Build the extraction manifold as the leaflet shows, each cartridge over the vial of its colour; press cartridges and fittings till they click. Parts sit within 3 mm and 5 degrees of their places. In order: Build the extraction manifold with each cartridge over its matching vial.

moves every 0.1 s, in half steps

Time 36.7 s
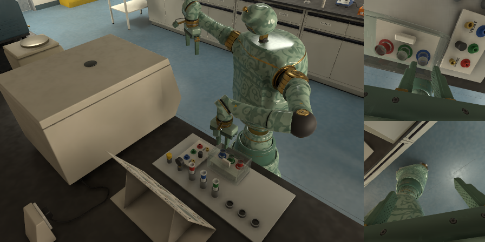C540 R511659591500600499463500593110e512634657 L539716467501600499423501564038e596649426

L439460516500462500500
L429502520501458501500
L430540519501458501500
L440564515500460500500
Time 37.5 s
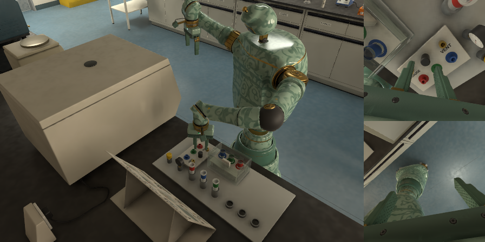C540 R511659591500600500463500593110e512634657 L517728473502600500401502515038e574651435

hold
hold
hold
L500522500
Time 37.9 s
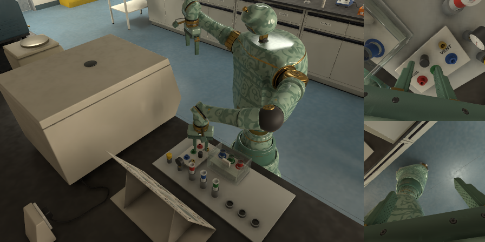C540 R511659591500600499463500593110e512634657 L517729473501600500401501514038e574652435

L500546500
L500552500
L500544500501500501500
L503524500
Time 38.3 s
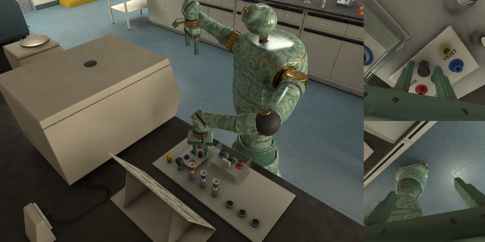C540 R511659591500600499463500593110e512634657 L516739473501600500401500514038e572658435

L503506500
hold
L500500500499500501474
hold
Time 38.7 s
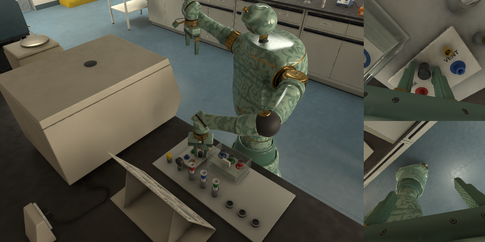C540 R511659591500600499463500593110e512634657 L516740473500600500401500514021e573658435

L500500500500500500500
hold
hold
hold
L501474501
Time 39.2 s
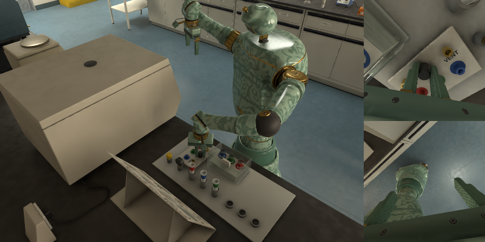C540 R511659591500600499463500593110e512634657 L517739473500600500401500514021e573658435

L501442501500502500500
L500416500500512500500
L501402499500526500500
L503398497500550500500
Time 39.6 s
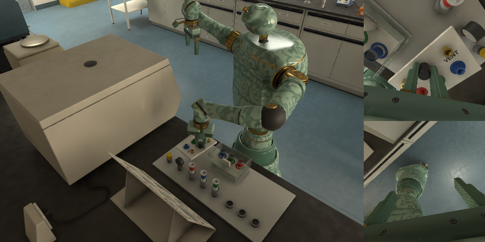C540 R511659591500600499463500593110e512634657 L517721472500600500404500528021e575650434

L509404495500570500500
L523418481500580500500
L541434465500582500500
L558462451500582500500
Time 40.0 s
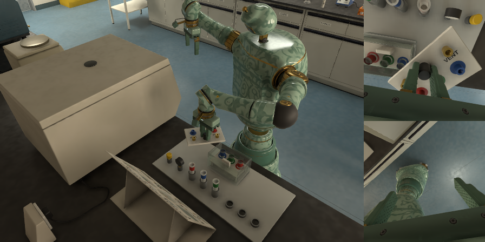C540 R511659591500600499463501593110e512634657 L523705467500600500437500577021e583645431

L567490443500582500500
L569512439500580500500
L567524440500580500500
L561532448500574500500
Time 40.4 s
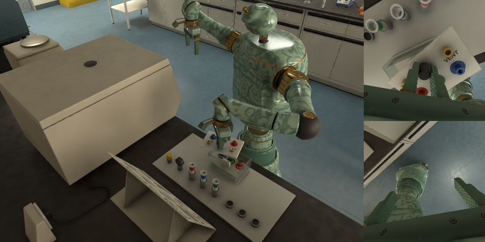C540 R511659591500600499463501593110e512634657 L537708454500600501492499600021e601652424

L550534459500562500500
L528520477500536500500
hold
L501498501
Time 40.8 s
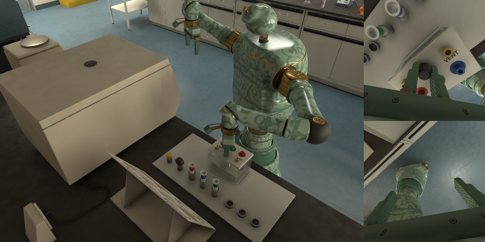C540 R511659591500600499463500593110e512634657 L542712450500600501515499599021e610656423

L501498501
L503498500499500501500
L501502501497500506500
L500504506496500507500
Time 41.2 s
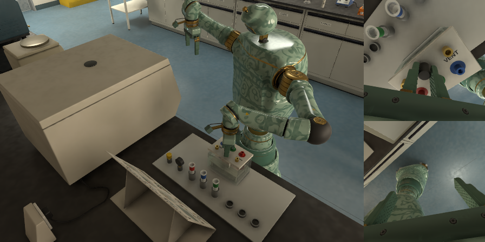C540 R511659591500600499463500593110e512634657 L543713450497600499515502599021e610656423

L500506506496500507500
L501508504498500507500
L506508500
L508506500
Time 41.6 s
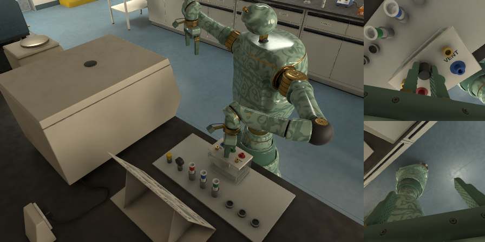C540 R511659591500600499463500593110e512634657 L543715451493600497515504599021e612657422

L506506500500500497500
L503508500502500493500
L500514500505500490500
L497516500505500490500
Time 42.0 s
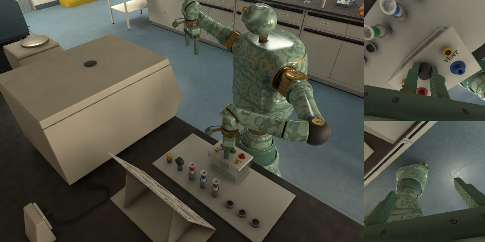C540 R511659591500600499463500593110e512634657 L543717451499600499515501599021e610658423

L497512500502500493500
hold
hold
hold
L501502501500500500513
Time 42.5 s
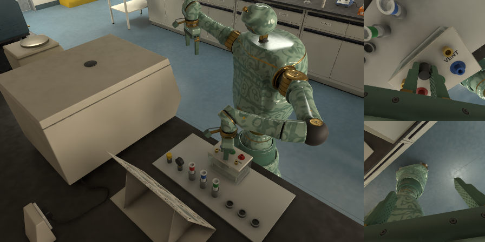C540 R511659591500600499463500593110e512634657 L543718451501600500515500599021e608658423

hold
hold
hold
L500494500
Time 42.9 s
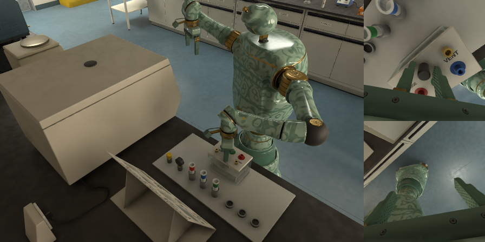C540 R511659591500600499463500593110e512634657 L543718451501600500515500599034e608658423

L501474499
L497454500499498499500
L484442504500488500500
L464440506500478500522
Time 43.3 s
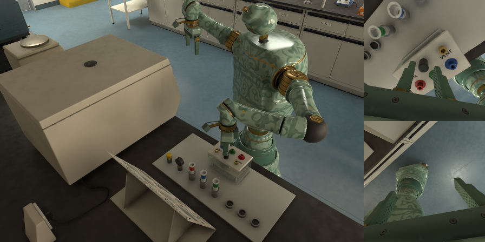C540 R511659591500600499463500593110e512634657 L540708451501600500508500600034e607655423

L437454509500466500500e439464513
L415472514500456500500
L405496515500452500500
L405518515499452501500
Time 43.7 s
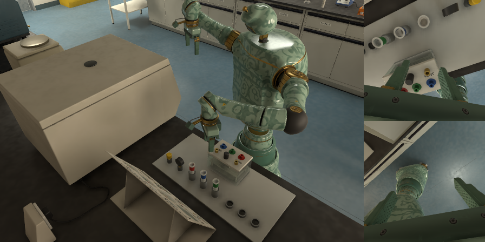C540 R511659591500600500463500593110e512634657 L521704454502600500476501597056e591648427

L408536512499452501500
L412546511499452501500
L416554512500452503500
L419558513500454503500
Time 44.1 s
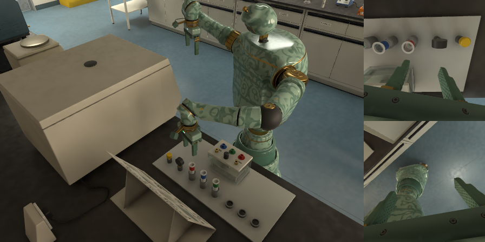C540 R511659591500600500463500593110e512634657 L504713456502600500447501585056e573651436

L430554510500458503500
L445544508499466501500
L470526503499480501500
L490510501
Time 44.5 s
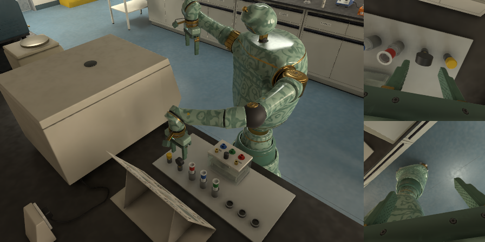C540 R511659591500600499463500593110e512634657 L492722458502600500427502568056e562656444

hold
hold
L501518499500502503500
L503536497
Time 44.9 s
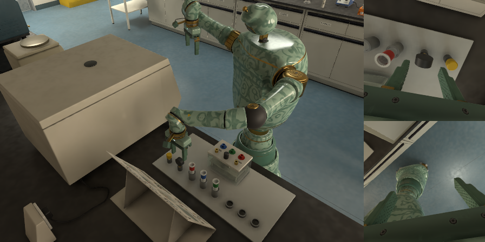C540 R511659591500600499463500593110e512634657 L492725457500600499428501569056e562657444

L503544497500500503500
L501542499
L500538500
L500532500
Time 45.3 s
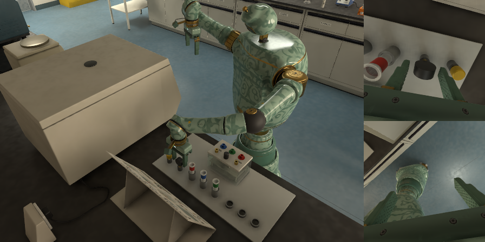C540 R511659591500600499463500593110e512634657 L492734457500600499428500569056e562662444

L500518500
hold
hold
L503498500500500500470
L503500500
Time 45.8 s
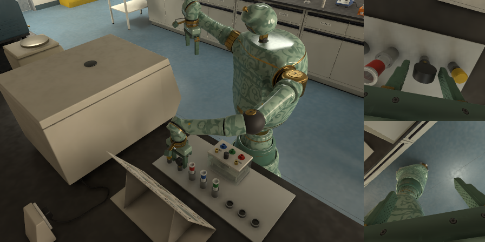C540 R511659591500600499463500593110e512634657 L492735457500600499428500569056e562663444

hold
hold
hold
hold
L500478500
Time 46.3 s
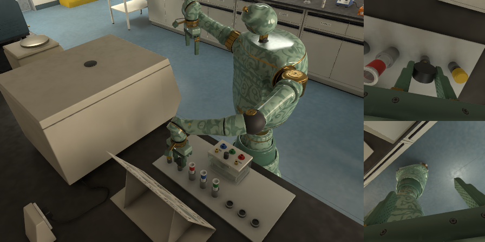C540 R511659591500600499463500593110e512634657 L493735457500600499428500569038e562663444

L503452500
L516434496
L534430493
L551426488
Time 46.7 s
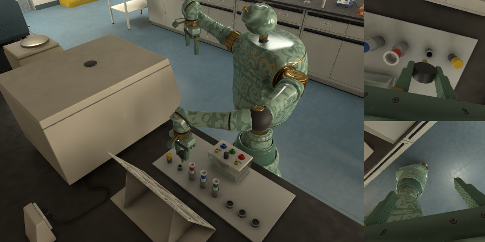C540 R511659591500600499463500593110e512634657 L497721456499600499428500569038e566656440

L564424484
L574432480
L583442478
L589452475
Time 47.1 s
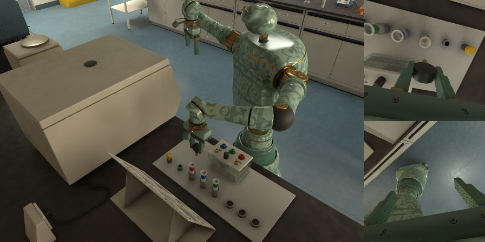C540 R511659591500600499463501593110e512634657 L514707452499600499428499569038e581648431

L593464474
L597478472
L600488473
L601494474
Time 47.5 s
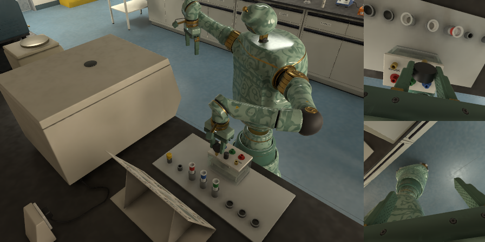C540 R511659591500600499463501593110e512634657 L535702446499600500428499569038e602647425

L599498474
L587502476
L570502481
L540500490
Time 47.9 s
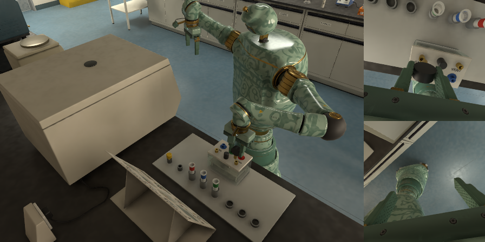C540 R511659591500600499463500593110e512634657 L552703441499600500428499569038e621652423

L514498498499500499500
hold
L500500500
hold
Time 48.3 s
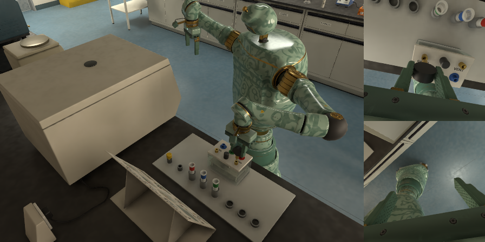C540 R511659591500600499463500593110e512634657 L552703441500600499428500569038e622652423

L500508500499500499500
L499516501497500497500
L499518501497500497500
L500518500
